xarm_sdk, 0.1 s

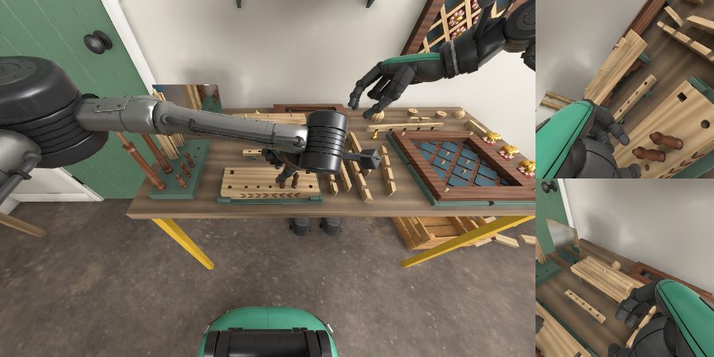R 555 -211 211, -20 54 -82, 94 34 0, 28, tips 15 25 124, 24 68 126, 6 68 125, -10 41 66, -22 39 60. L 467 -27 92, 5 27 -96, -100 -3 -6, 14, tips 15 -27 124, 15 -67 125, 7 -43 73, -9 -39 63, -22 -39 59. Base. Head 0 38. Camera 181 -1 422, 63 0 -78, 0 -100 0
right.set_servo_cartesian([555.1, -210.9, 210.6, 179.9, -34.8, 110.2])
right.set_gripper_position(247)
right.move_thumb(15.1, 25.1, 124.3)
right.move_index(23.9, 68.4, 125.5)
right.move_middle(6.0, 67.8, 125.4)
right.move_ring(-9.9, 40.7, 66.1)
right.move_little(-21.6, 39.4, 59.6)
left.set_servo_cartesian([467.3, -27.4, 92.2, -176.2, 15.5, -87.4])
left.set_gripper_position(121)
left.move_thumb(14.8, -26.7, 124.4)
left.move_index(15.4, -67.3, 125.2)
left.move_middle(6.7, -43.4, 73.1)
left.move_ring(-9.4, -39.4, 63.4)
left.move_little(-21.5, -39.4, 58.7)
base.move(0.0, 0.0, 0.0)
head.move(0.0, 38.3)

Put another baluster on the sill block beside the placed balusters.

right.set_servo_cartesian([555.2, -210.1, 210.5, 179.9, -34.7, 110.2])
right.set_gripper_position(248)
right.move_thumb(15.2, 24.6, 124.4)
right.move_index(23.8, 67.8, 125.7)
right.move_middle(6.0, 67.5, 124.9)
right.move_ring(-10.0, 40.3, 65.6)
right.move_little(-21.3, 39.3, 60.0)
left.set_servo_cartesian([481.1, 12.3, 94.1, -176.2, 15.5, -87.6])
left.move_thumb(14.7, -27.0, 124.2)
left.move_index(15.0, -67.2, 125.2)
left.move_middle(6.7, -43.5, 74.2)
left.move_ring(-9.4, -39.4, 65.1)
left.move_little(-21.3, -39.4, 59.6)
base.move(0.0, 0.2, 0.0)
head.move(0.2, 38.2)
